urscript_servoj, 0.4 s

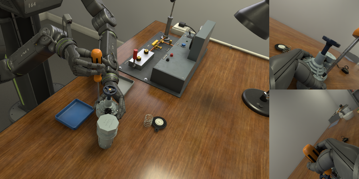R joints 13 18 -14 126 -26 -60 123, 577 -215 244, 92 39 -9, 39 -92 2, 20, tips 14 23 104, 21 56 106, 6 56 105, -8 36 50, -18 33 46. L joints 50 -3 -70 58 -1 -12 126, 601 -222 70, 8 -95 -31, -100 -8 0, 71, tips 13 1 105, 17 -86 105, 3 -79 106, -10 -79 103, -23 -77 90. Torso joints 638. Camera 840 -581 566, -29 69 -67, 87 49 12
servoj([0.2268, 0.3142, -0.2473, 2.2019, -0.4456, -1.0462, 2.1445]) # right
rq_move(190) # right
set_thumb([0.014, 0.023, 0.104]) # right
set_index([0.021, 0.056, 0.106]) # right
set_middle([0.006, 0.056, 0.105]) # right
set_ring([-0.008, 0.036, 0.050]) # right
set_little([-0.018, 0.033, 0.046]) # right
servoj([0.8712, -0.0525, -1.2294, 1.0058, -0.0107, -0.2124, 2.2059]) # left
rq_move(31) # left
set_thumb([0.013, 0.001, 0.105]) # left
set_index([0.017, -0.086, 0.105]) # left
set_middle([0.003, -0.079, 0.106]) # left
set_ring([-0.010, -0.079, 0.103]) # left
set_little([-0.023, -0.077, 0.090]) # left
set_torso([0.638])

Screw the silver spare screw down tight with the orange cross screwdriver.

servoj([0.2527, 0.8801, -0.2772, 2.0930, 0.4006, -0.4727, 2.0264]) # right
rq_move(185) # right
set_thumb([0.013, 0.023, 0.104]) # right
set_index([0.020, 0.057, 0.106]) # right
set_middle([0.006, 0.057, 0.105]) # right
set_ring([-0.008, 0.034, 0.053]) # right
set_little([-0.018, 0.033, 0.048]) # right
servoj([0.8732, -0.0517, -1.2317, 1.0043, -0.0068, -0.2117, 2.2071]) # left
rq_move(79) # left
set_thumb([0.011, -0.019, 0.106]) # left
set_index([0.017, -0.078, 0.107]) # left
set_middle([0.003, -0.065, 0.105]) # left
set_ring([-0.010, -0.078, 0.103]) # left
